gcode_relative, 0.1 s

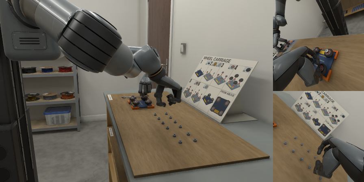R 511 -110 998, 0 0 -100, 98 19 0, 8, tips 17 29 108, 25 64 109, 6 43 75, -13 40 66. L 501 238 951, 0 -1 -100, 54 84 0, 1, tips 17 -34 107, 25 -57 109, 6 -45 63, -14 -43 56. Base. Camera 243 -835 1243, 19 95 -23, 98 -19 0

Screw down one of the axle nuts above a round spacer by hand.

T1 G91 G1 X0.0 Y0.0 Z0.0 A0.0 B0.0 C0.0 S8.6
T2 G91 G1 X-0.2 Y0.2 Z-0.4 A0.2 B0.1 C7.3 S2.3
T2 M100 (thumb) -0.1 1.7 0.1
T2 M100 (index) 0.0 -1.4 0.0
